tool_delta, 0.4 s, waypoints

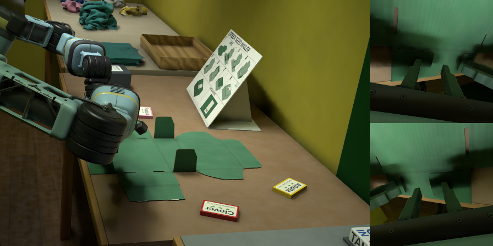R -152 627 1346, -14 88 45, 25 47 -85, 40. L -181 627 1451, 14 89 -44, 25 -46 -85, 40. Base. Camera 660, 4 36 93, 99 -12 0

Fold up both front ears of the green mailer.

R526518443476500500541 L527479442524500501542 B500500500
